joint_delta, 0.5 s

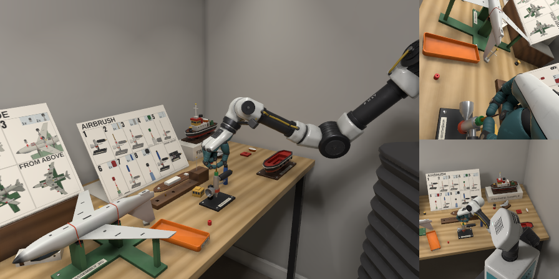R joints 30 19 86 34 -82 -24, 573 -314 127, 0 0 -100, 91 42 0, 0, tips 17 37 105, 19 53 107, 6 44 67, -10 41 60, -21 40 54. Torso joints 399. Base. Camera 641 625 538, -5 -95 -31, -100 5 0

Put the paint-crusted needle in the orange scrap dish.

R513507524505468516500t500501499i500497499m500500500r500500500l500500500
